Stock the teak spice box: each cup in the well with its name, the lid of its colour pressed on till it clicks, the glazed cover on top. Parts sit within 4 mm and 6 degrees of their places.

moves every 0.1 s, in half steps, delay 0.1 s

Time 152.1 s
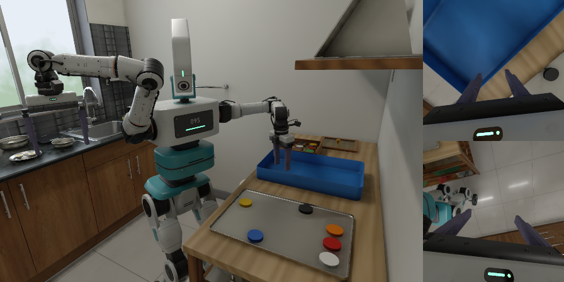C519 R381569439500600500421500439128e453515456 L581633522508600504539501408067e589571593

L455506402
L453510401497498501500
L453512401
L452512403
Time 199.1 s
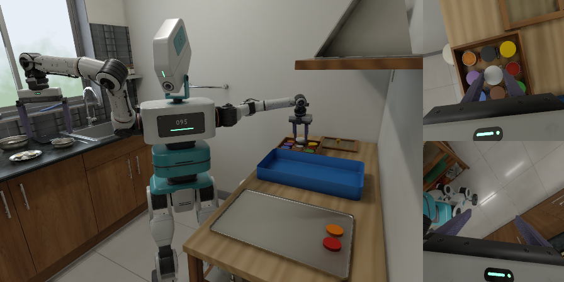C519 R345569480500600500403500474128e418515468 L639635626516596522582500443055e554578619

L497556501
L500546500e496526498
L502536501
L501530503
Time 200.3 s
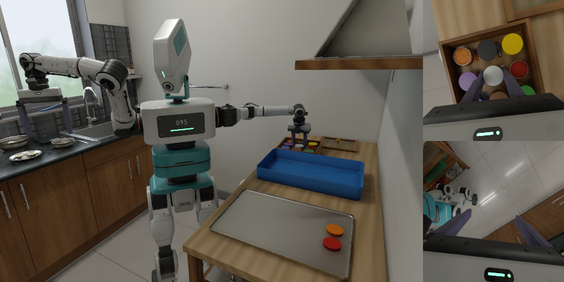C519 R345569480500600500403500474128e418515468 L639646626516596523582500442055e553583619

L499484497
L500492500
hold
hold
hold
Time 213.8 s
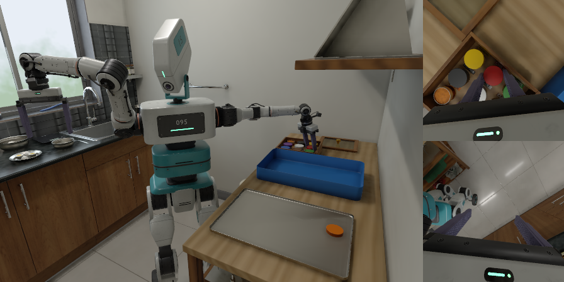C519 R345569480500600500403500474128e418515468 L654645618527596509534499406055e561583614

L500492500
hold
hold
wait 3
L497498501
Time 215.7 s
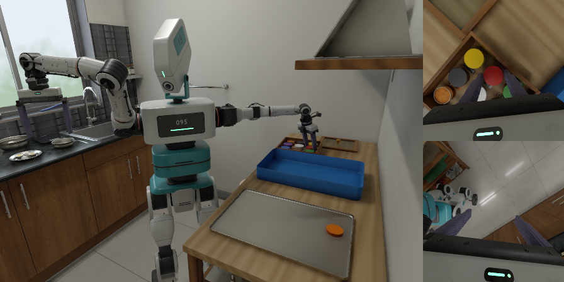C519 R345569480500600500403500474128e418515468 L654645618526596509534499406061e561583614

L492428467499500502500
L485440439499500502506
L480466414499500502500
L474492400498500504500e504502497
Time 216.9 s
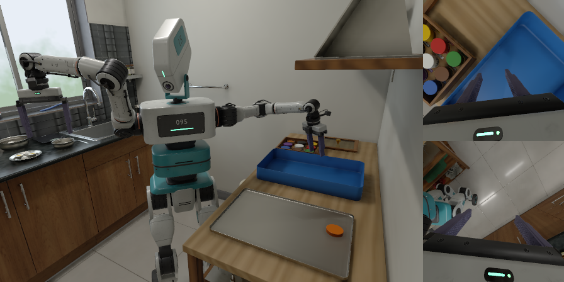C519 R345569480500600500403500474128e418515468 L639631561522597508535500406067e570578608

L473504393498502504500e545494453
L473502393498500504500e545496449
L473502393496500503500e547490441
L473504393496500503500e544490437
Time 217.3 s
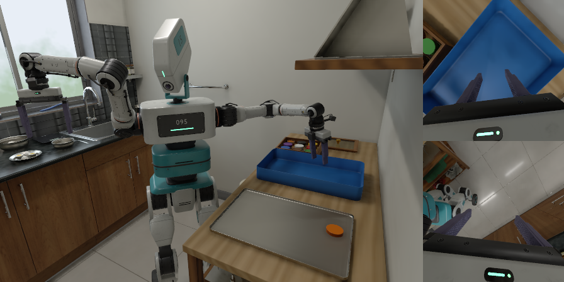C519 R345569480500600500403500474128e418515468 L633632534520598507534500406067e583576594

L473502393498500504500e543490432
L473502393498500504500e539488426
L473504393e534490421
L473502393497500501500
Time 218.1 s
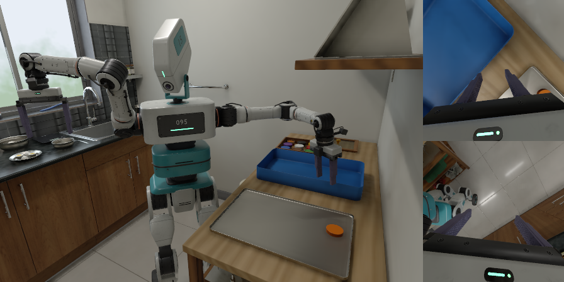C519 R345569480500600500403500474128e418515468 L621634489516599506534500406067e596571562

L474516395499500502500
L472518395499500502500e492492403
L472520395497500501500
L474518394496500503500
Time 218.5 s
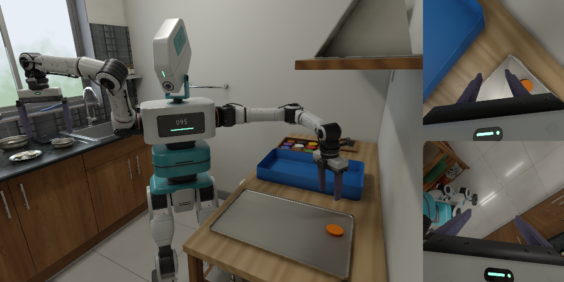C519 R345569480500600500403500474128e418515468 L615638466514599506534501406067e597570539

L474520395
L474518398
L477516411497502501500
L483512427
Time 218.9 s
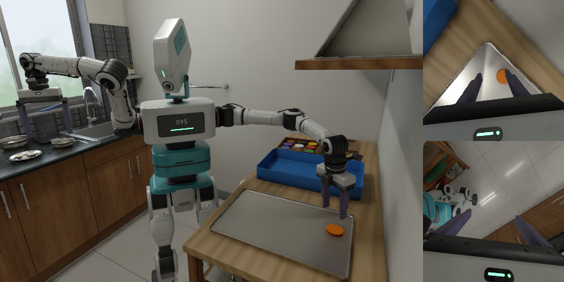C519 R345569480500600500403500474128e418515468 L609642443512599505534501406067e590571516

L491506460497500501500
L497502487
hold
hold
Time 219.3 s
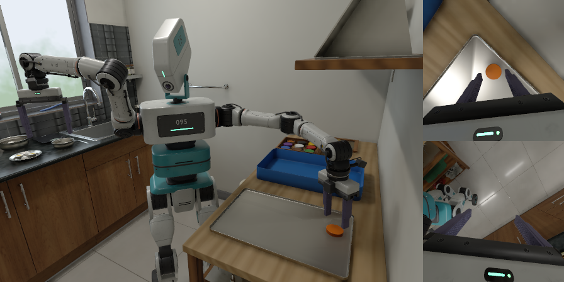C519 R345569480500600500403500474128e418515468 L607643435511599504534500406067e584572506

hold
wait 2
L503500499
hold
hold
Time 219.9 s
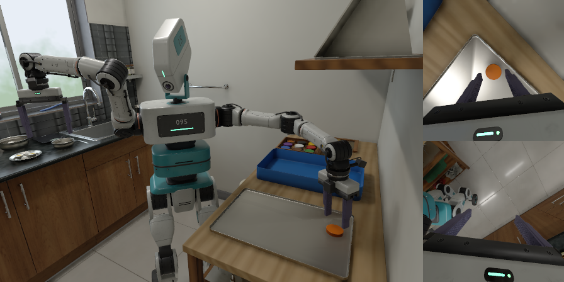C519 R345569480500600500403500474128e418515468 L608643435512599504534500406067e585572506

hold
L499524502
L499546502
L499552502
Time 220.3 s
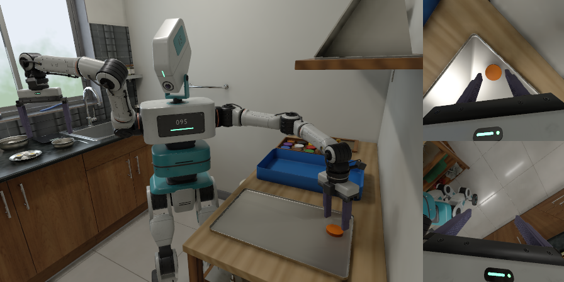C519 R345569480500600500403500474128e418515468 L607647436512599504534500406067e584573506

L500544500500500500479
L500526500
L500510500
hold
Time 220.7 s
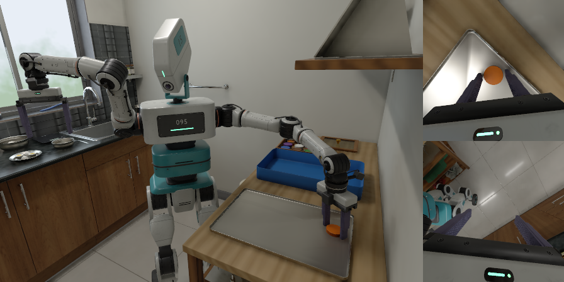C519 R345569480500600500403500474128e418515468 L607654436512599504534500406060e584577506

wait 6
L500502500
hold
hold
L500470504
L503438513500498500500
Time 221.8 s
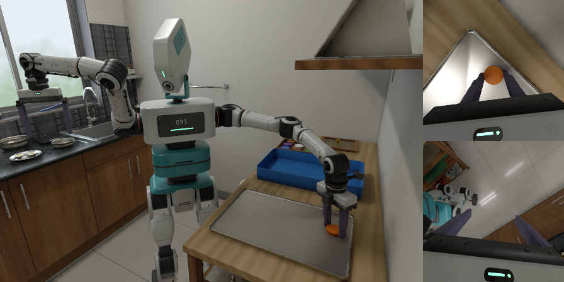C519 R345569480500600500403500474128e418515468 L607654436512599504534500406056e584577506

L515434543500494500500
L525450575500490500500
L535466591500490500500
L540474596502490501500
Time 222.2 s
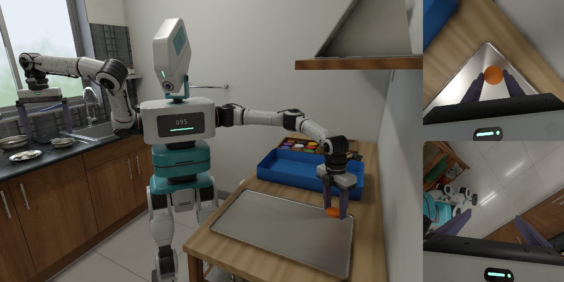C519 R345569480500600500403500474128e418515468 L613640450512599504540499408056e592571522

L543478597502490501500
L544480595502490501500
L543480597502490501500
L545480598502492501500
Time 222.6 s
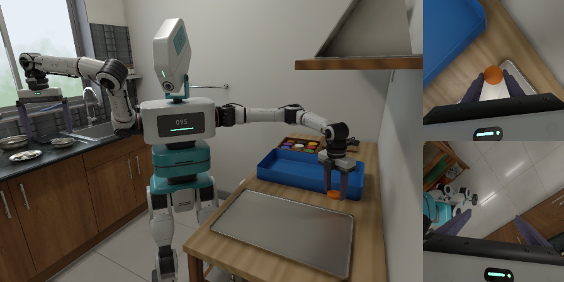C519 R345569480500600500403500474128e418515468 L621636469512599505546499411056e596571537

L545484598500492500500
L543488597500490500500
L541490598502490501500
L541494598502490501500
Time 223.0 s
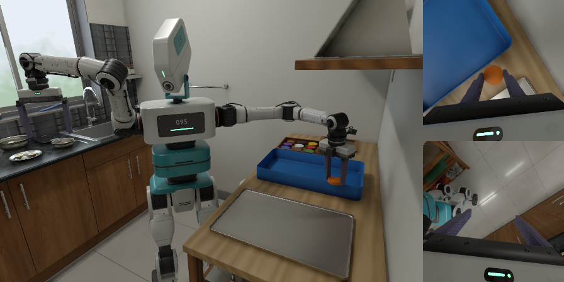C519 R345569480500600500403500474128e418515468 L631633491511599506552499414056e597571555

L538498599500490500500
L534500602500490500500
L533500605502490501500e481512566
Re499504502 L529500604502490501500e478516563
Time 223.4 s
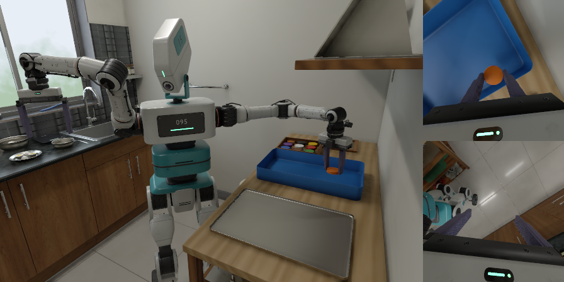C519 R345569480500600500403500474128e418515468 L639632513510599506558499419056e594572572

L525498604501490498500e475512559
L521500606501490498500e470512561
L517502606502492501500
L512500606502492501500
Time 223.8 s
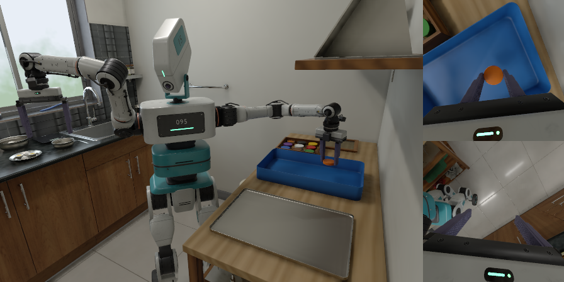C519 R345569480500600500403500474128e418514468 L644632540509599507564499423056e587576589

L509500607500490500500
L505498607500490500500e461508552
L500498609503490499500e461510548
L496500607503490499500e460508545
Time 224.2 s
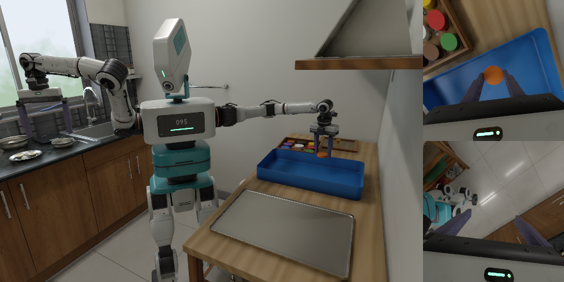C519 R345569480500600500403500474128e418514468 L646632561509599508569499428056e580577598

L492500606500490500500e459504542
L489500608500490500500e458504540
L487500607500490500500e457500537
L484500606502490501500e460502532
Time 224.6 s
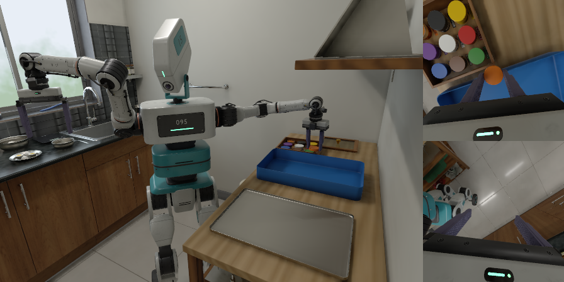C519 R345569480500600500403500474128e418514468 L643632585509599508574499433056e571578608

L482500605502490501500
L481500607500490500500
L479500606501492498500e463500524
L479500606503492499500e468498520
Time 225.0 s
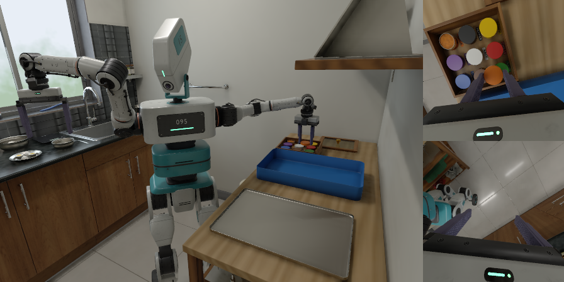C519 R345569480500600500403500474128e418514468 L639632612508599509580499439056e560578616

L479500606502490501500e475494514
L479498606500490500500e481496511
L481500607500490500500
L484500604502490501500
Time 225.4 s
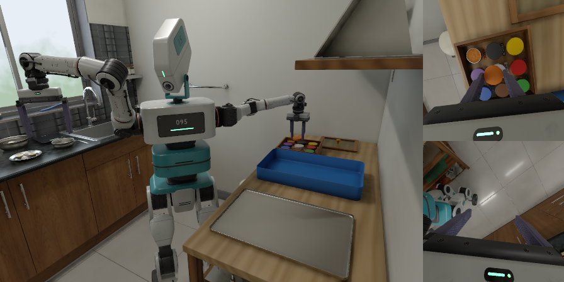C519 R345569480500600500403500474128e418515468 L635632632507599509583499445056e556577618

L489500590503492499500
L493500572503494499500
L498500541
L501500512
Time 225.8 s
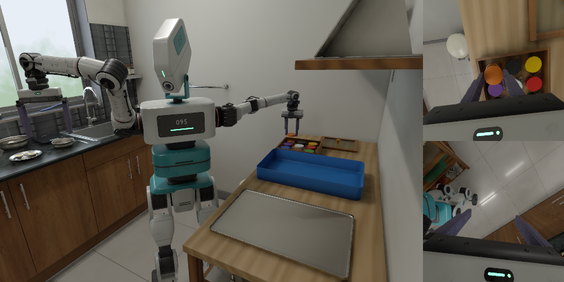C519 R345569480500600500403500474128e418514468 L632632651506599510586499450056e558574617

hold
hold
L501530498
L499558497
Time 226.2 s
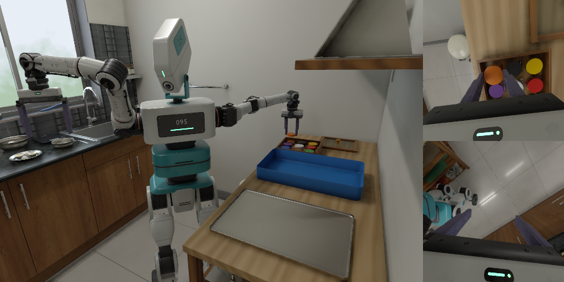C519 R345569480500600500403500474128e418514468 L632635651506599510586500450056e558575617

L501558498
L500544500e499530497
L500536500
L500530500
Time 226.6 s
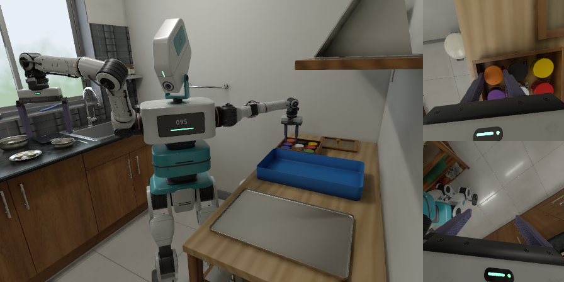C519 R345569480500600500403500474128e418515468 L632645651506599510586500449056e558580617

L500528500
L500530500
hold
hold
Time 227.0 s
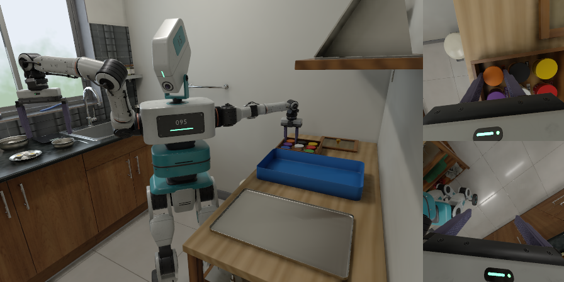C519 R345570479500600500403500474128e418515468 L632647651507599511586500450056e558582616

L500508500
L500500500
L500490500
L500482500
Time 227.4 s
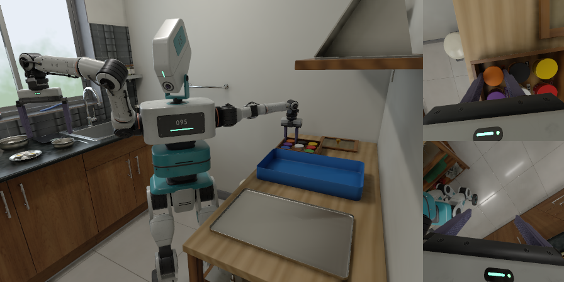C519 R345569480500600500403500474128e418515468 L632647651506599510586500450055e558582616

L500484500
L500492500
hold
hold
hold
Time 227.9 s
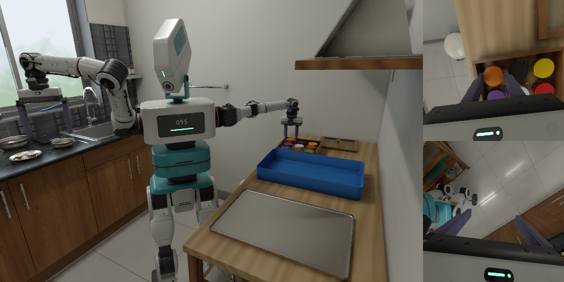C519 R345569480500600500403500474128e418515468 L632644651506599510586500449055e558580617

hold
hold
L498498499
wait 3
L500512500
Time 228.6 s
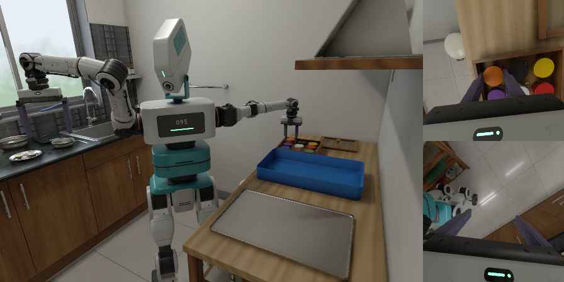C519 R345569480500600500403500474128e418515468 L632644651506599510586500449055e558580617

L500522500500500500510
L500516500500500500506
hold
hold
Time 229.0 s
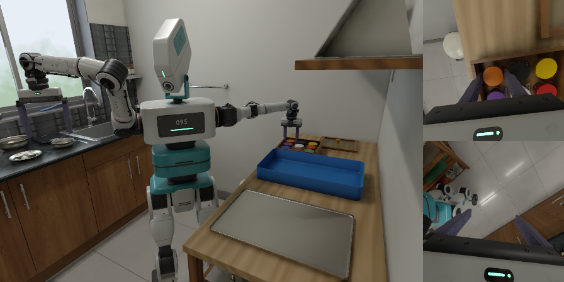C519 R345569480500600500403500474128e418515468 L632647650507599510586499449064e558581616

hold
hold
hold
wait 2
L499502502
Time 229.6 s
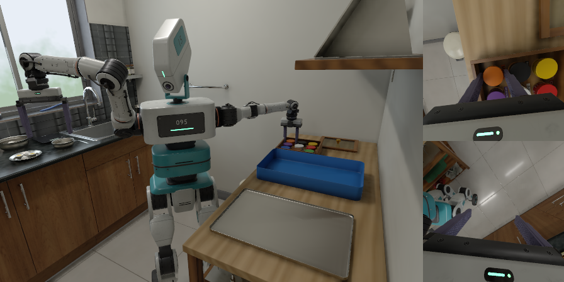C519 R345569480500600500403500474128e418515468 L632647651506599510586500449061e558581616

hold
hold
L499470502
L500434500
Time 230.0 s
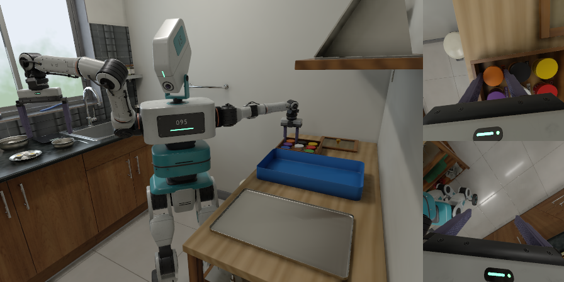C519 R345569480500600500403500474128e418515468 L632646651506599510586500450061e558581616

L499408493501510498500
L502406479500520500500e498462504
L510438444500524500500
L519474411500526500500
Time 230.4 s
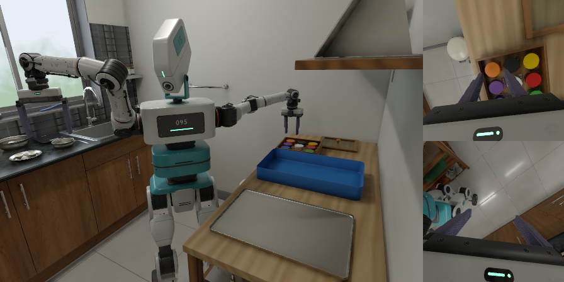C519 R345569480500600500403500474128e418515468 L632628647508599510581500442061e557573618

L520492396500526500500
L516498394499524502500
L515502407497520501500e510514494
L514502427498516499500
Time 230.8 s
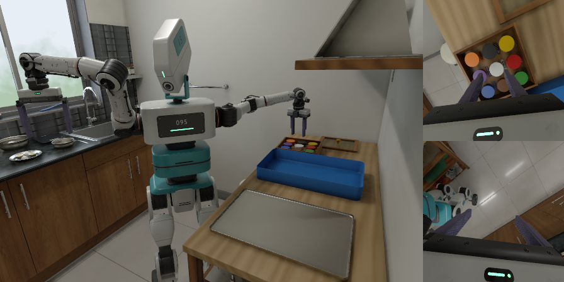C519 R345569480500600500403500474128e418515468 L636626625509599509569500427061e556573618

L508500457498510499500
hold
hold
hold
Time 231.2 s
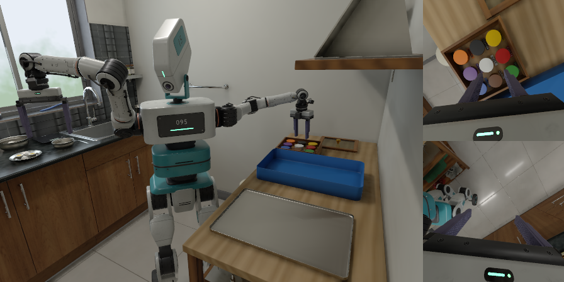C519 R345569480500600500403500474128e418515468 L637626618510599508564499423061e557574617

hold
hold
B499500498
B498500493
L500500500 B495500484
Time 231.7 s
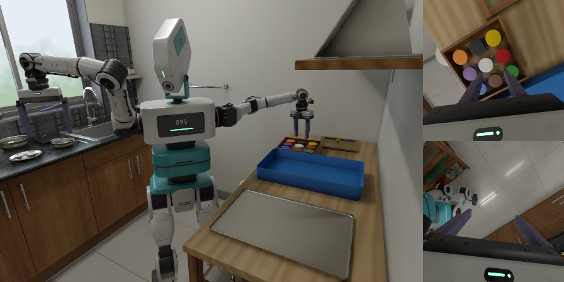C519 R344569481500600500403500475128e417515469 L638626616510599507564499423061e558574617

B492500475
R499500502 L501500498 B490500467
B488501459
R499500502 L501500498 B486501452
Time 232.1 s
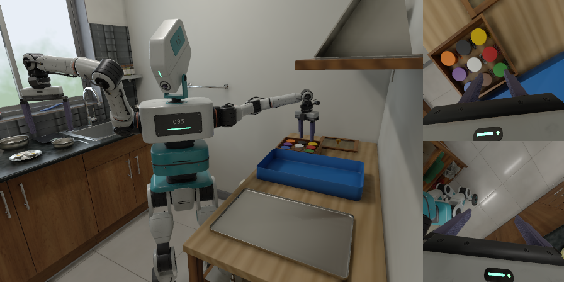C519 R339569494500600500401500483128e412515474 L642626605511599506557499418061e562574613

B483501445
L500500500 B481501439
B480501434
B479501430
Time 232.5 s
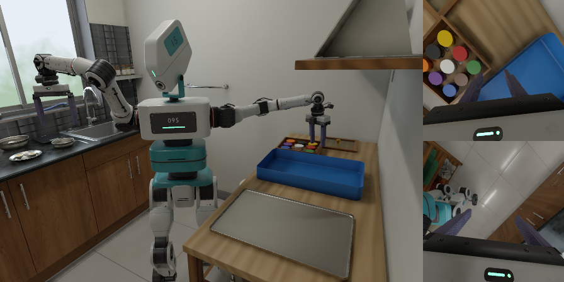C519 R329569528500600500400500503128e396514496 L649626575512599504539499408061e573574598

R500500500 L501500498500502500500 B478501426
B477502423
B476502421
B476502420
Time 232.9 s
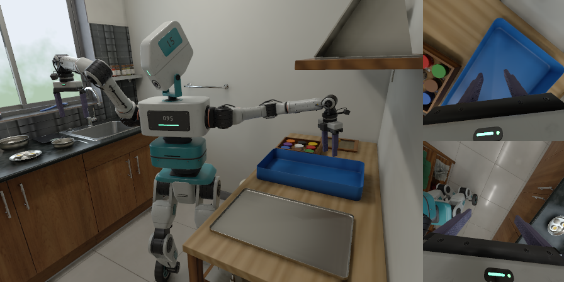C519 R327569564500600500403500524128e386514515 L650626544512599502519499402061e579574584

B476502420
R500500500 L498500499 B477502421
B477502422
B477501425
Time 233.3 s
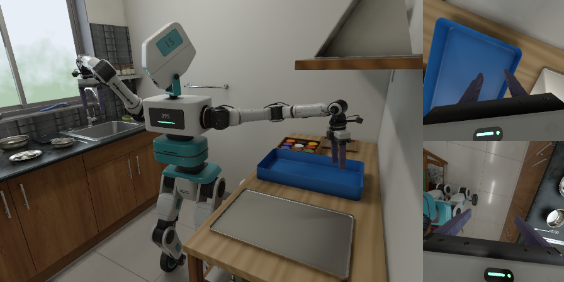C519 R334569606500600500412500547128e380514544 L642626507512599499494499400061e583574564

B478501429
L502500501 B480501433
B482501438
B483501444
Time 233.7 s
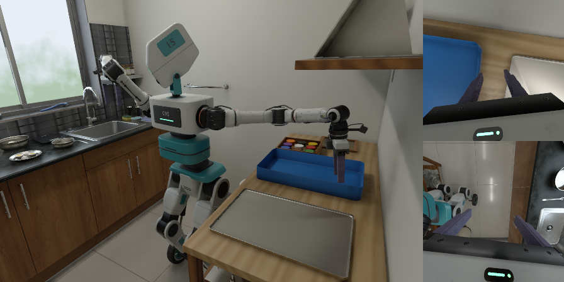C519 R350569645500600500426500567128e381514577 L626626475512599496470499404061e582574542

L499500502 B485501451
L501500503 B487501458
R499500497 B490501465
B492500473
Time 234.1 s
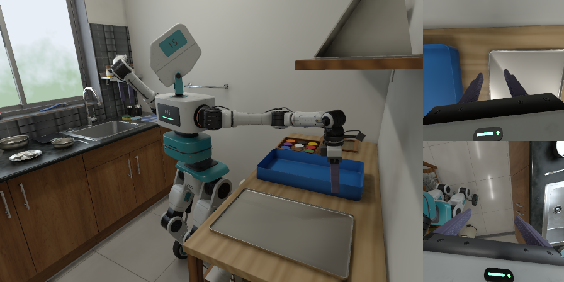C519 R363569663500600500434500575128e384514590 L615626460511599494459499409061e580574533

L502500501 B495500481
R498500499 L502500501500498500500 B497500490
L502500501 B498500499
B496500509
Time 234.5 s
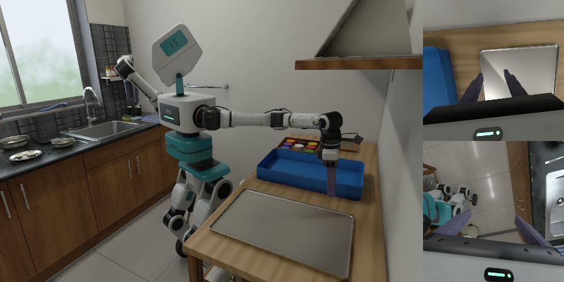C519 R368569669500600500438500578128e386515597 L611626455511599494455500411061e578574528

B493500519
B488499529
R501500498 L504500502 B483499538
L503500504 B479499547
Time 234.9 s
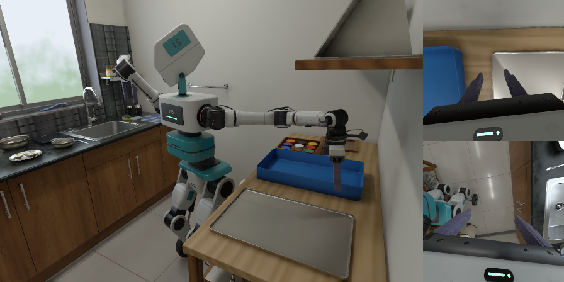C519 R365569664500600500433500574128e388515594 L622626467511599495461500408061e584574536

B476499555
R500500500 B474499562
L502500501 B471498567
B469498572
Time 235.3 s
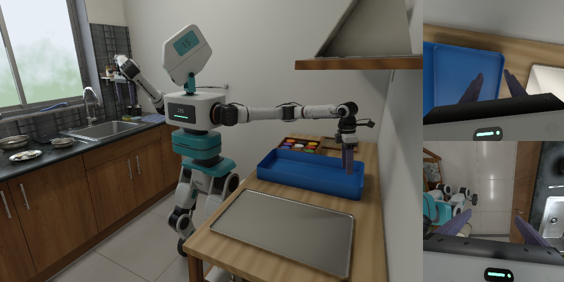C519 R362569651500600500421500561128e396515587 L650626503512599497478500402061e599574562

R500500500 B468498575
L499500502 B467498577
B467497578
B467497578
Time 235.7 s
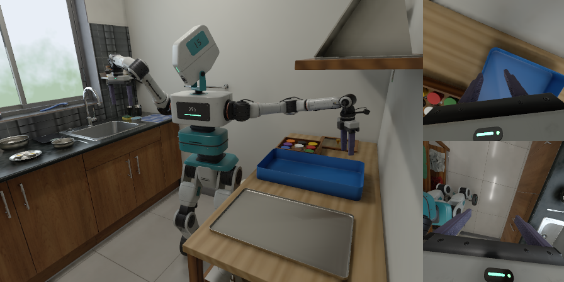C519 R362569633500600500409500541128e409515579 L676626558512599500502499400061e612574602

B468498575
B469498572
B471498567
B474498561
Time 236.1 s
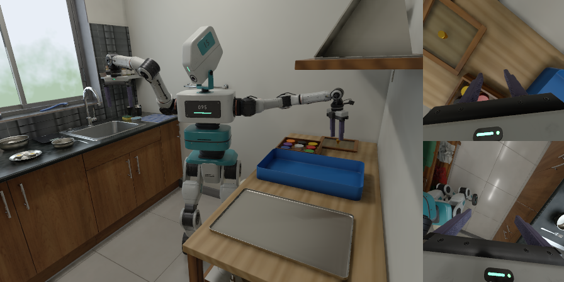C519 R365569617500600500402500519128e424515575 L688626615512599502525499403061e616574644

B477499554
R498500499 B481499546
L501500498 B484500538
R499500502 L500498496 B488500528
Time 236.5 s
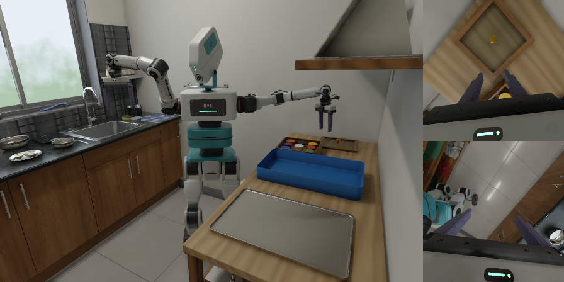C519 R369569606500600500400500503128e435515574 L689626656512599504540499408061e612574675

B492500518
B497500508
R498502499 L499500497
hold
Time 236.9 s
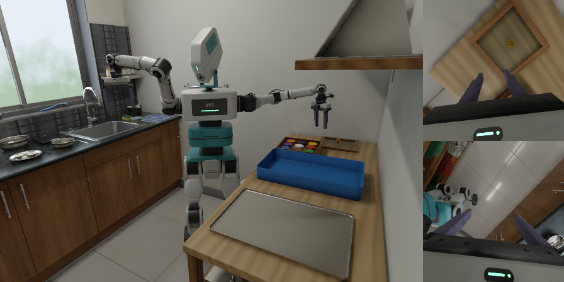C519 R371569603500600500400500498128e439515574 L688626667511599505544499410061e610574686

R500500500
hold
hold
hold
L525510495503492495484
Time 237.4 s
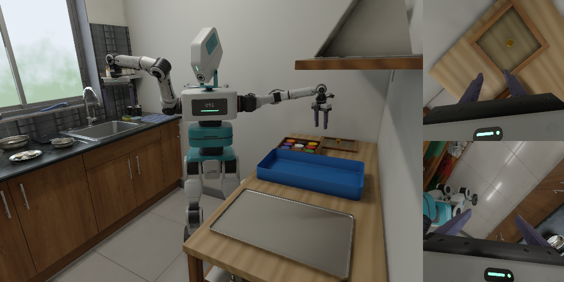C519 R371569603500600500400500498128e439515574 L688626667511599505544499410061e610574686

L551522487507484490500
L567530482511478487500
L575532484512476484500
L578532483512474481500e542510447
